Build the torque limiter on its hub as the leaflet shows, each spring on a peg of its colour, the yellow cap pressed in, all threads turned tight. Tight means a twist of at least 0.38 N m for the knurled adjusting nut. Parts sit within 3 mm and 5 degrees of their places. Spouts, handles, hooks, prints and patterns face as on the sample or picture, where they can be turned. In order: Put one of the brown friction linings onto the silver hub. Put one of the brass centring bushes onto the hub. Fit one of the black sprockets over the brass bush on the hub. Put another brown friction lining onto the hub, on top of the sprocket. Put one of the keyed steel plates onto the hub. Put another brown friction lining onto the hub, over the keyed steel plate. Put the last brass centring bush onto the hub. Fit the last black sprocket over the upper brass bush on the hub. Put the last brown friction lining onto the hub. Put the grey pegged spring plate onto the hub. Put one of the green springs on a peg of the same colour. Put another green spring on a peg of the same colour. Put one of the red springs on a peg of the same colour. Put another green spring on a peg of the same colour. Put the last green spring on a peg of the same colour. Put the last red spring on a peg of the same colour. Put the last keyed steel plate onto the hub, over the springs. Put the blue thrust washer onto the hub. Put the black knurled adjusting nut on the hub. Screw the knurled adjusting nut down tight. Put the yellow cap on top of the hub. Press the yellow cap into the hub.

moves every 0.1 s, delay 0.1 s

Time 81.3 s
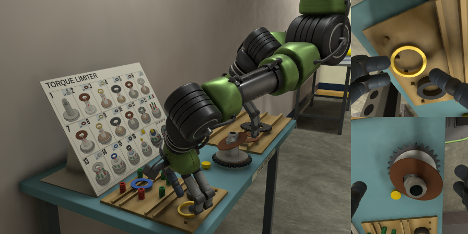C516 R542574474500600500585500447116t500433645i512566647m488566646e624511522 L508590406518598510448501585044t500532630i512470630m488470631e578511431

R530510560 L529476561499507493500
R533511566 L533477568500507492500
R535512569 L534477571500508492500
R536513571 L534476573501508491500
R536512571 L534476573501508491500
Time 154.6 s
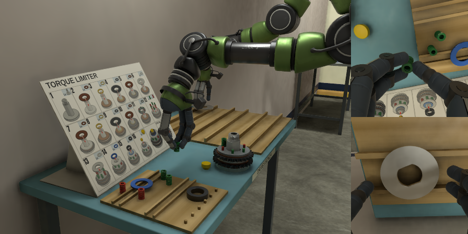C516 R532585607500600500455500411095t500443645i512556647m488556647e595501551 L507574451499600499424499435003t500511645i512491646m488492647e600509421

L575478520501519499500
L573481520501518499500
L568487518500517499500
L558500515500515499500
L545513511501513499500
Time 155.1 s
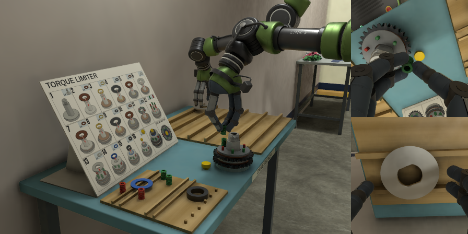C516 R532585607500600500455500411095t500443645i512556647m488556647e595500551 L537566458499600499410499457003t500511645i512491646m488492647e605501396

L528521507501510499500
L515523504501508499500
L506516502
hold
hold
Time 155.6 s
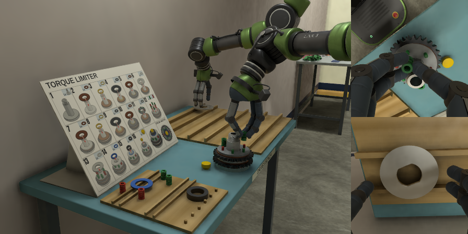C516 R532585607500600500455500411095t500443645i512556647m488556647e595500551 L546573460500600500405500468003t500511645i512491646m488492647e601499391

hold
L501500500
hold
L501501500
L502504499
L502507499
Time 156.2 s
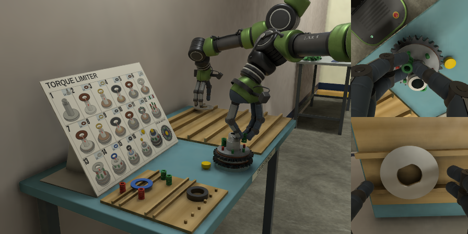C516 R532585607500600500455500411095t500443645i512556647m488556647e595500551 L546574460500600500405500469003t500511645i512491646m488492647e601499391

L502508499
L501509499t500494498
L501509499
L501509499
L501508500
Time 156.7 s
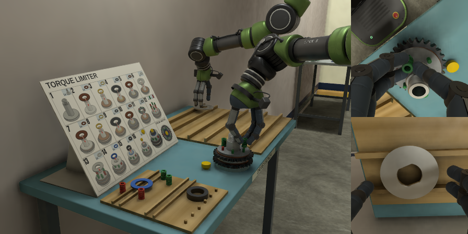C516 R532585607500600500455500411095t500443645i512556647m488556647e595500551 L546578460500600500405500469003t500512645i512491646m488492647e600499391

L501506500
hold
hold
hold
hold
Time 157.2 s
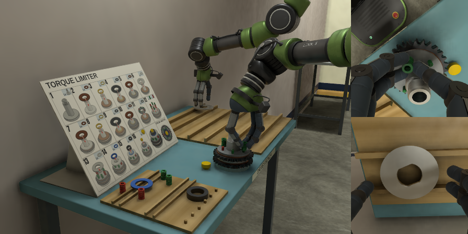C516 R532585607500600500455500411095t500443645i512556647m488556647e595500551 L546580460500600500405500469003t500512645i512491646m488492647e600500391

Lt500496499i500503499m500504499
L501501500t500499500i500500501m500501500
Lt500501500i500498500m500498500
Lt500503500i500497500m500497500
Lt500504499i500496499m500496499
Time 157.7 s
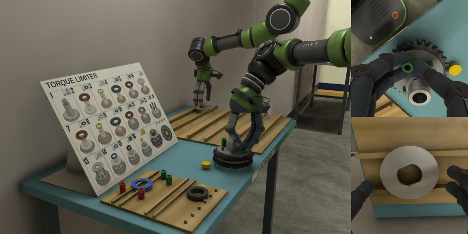C516 R532585607500600500455500411095t500443645i512556647m488556647e595500551 L546580460500600500405500469007t500513645i512489647m488490647e600500392

L501499499
L501497499i500497500m500496500
L501495499
L501492500t500500501
L501488500i500499500
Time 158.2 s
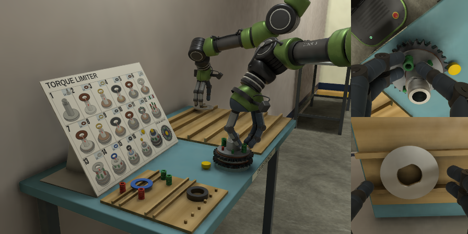C516 R532585607500600500455500411095t500443645i512556647m488556647e595500551 L546579460500600500405500469014t500517645i512485646m488486647e600500391

L501482500m500499500
L499477498
L489475491500499500500
L477478483500498500500
L463487474500496500500
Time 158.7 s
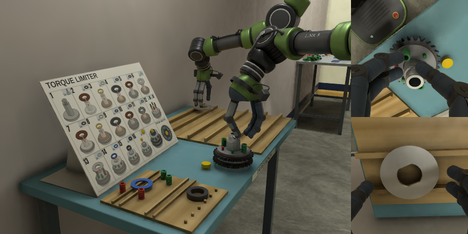C516 R532585607500600500455500411095t500443645i512556647m488556647e595500551 L543571458500600500405500468014t500516646i512485646m488485647e605498392

L452497467500496500500
L443505460500496501500
L438509456499496501500
L435511454499495501500
L434512453499495501500
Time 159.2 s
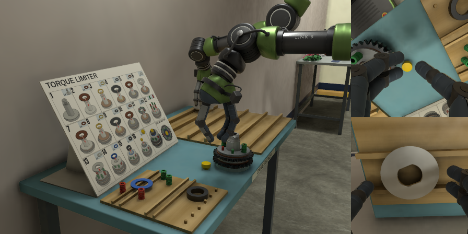C516 R532585607500600500455500411095t500443645i512556647m488556647e595500551 L523571445501600500407501463014t500516646i512485646m488485647e617502412

L434512453499495501500
L434512453500495501500
R501499499 L437512454500496501500
L441512457499496501500
L449513463499496501500
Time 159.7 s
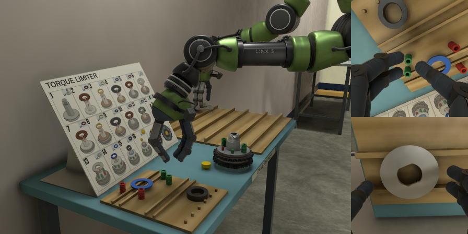C516 R532585607500600500455500411095t500443645i512556647m488556647e595500551 L494577426501600500410501456014t500516646i512485646m488485647e595510432

L457514470
L470516479500497501500
L481517487
L492513493
hold
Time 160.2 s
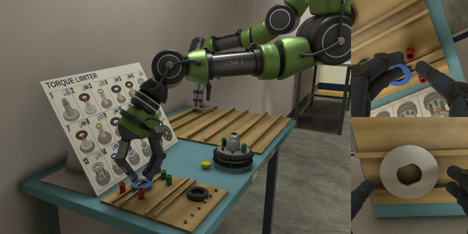C516 R531585607500600500455500411095t500443645i512556647m488556647e595501551 L480584417500600500412500453014t500516646i512485646m488485647e581511432

hold
hold
hold
L500504500t500502500i500498500m500498500
L500508500
L500513500
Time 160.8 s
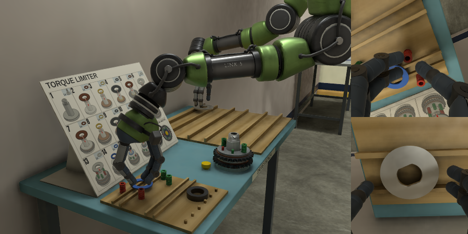C516 R532585607500600500455500411095t500443645i512556647m488556647e595500551 L480585417500600500412500453015t500517646i512484646m488484647e581511432

L501515500
L501514499
L501511499
hold
L501503500
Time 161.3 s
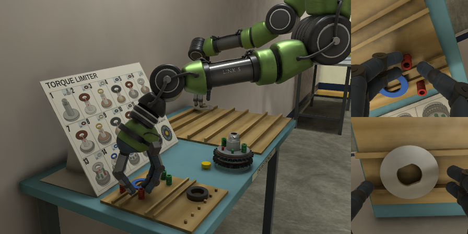C516 R532585607500600500455500411095t500443645i512556647m488556647e595500551 L480590417500600500412500453018t500518646i512483647m488483647e579511432

hold
hold
hold
L501500500t500495500i500505500m500505500
hold
Lt500495500i500505500m500505500
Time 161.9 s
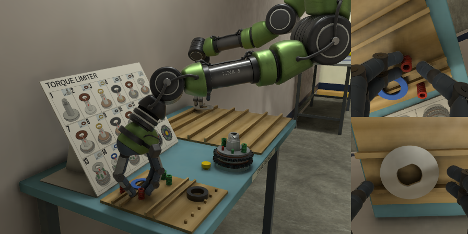C516 R532585607500600500455500411095t500443645i512556647m488556647e595500551 L480591417500600500412500453015t500516646i512484647m488484647e579511432

Lt500494500i500505500m500505500
Lt500495500i500505500m500505500
Lt500494500i500505500m500505500
Lt500498499i500501499m500502499
L501498500t500495497i500503498m500504498
